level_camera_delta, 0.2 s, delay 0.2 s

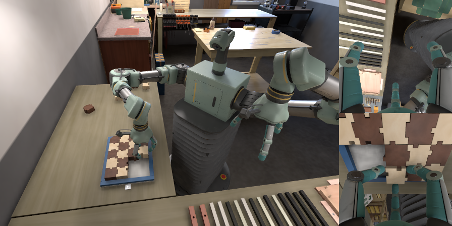R -106 650 506, -2 100 0, 38 0 93, 54, tips 0 -36 147, 31 18 146, -29 16 146. L 294 413 386, 0 100 0, -75 0 66, 142, tips 0 82 147, 71 -41 147, -71 -41 147. Base. Camera 703, 2 64 76, 100 -3 0

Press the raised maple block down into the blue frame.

R512485493499500498509t500497500i503501501m495503500 L500500500500500500500 B500500500
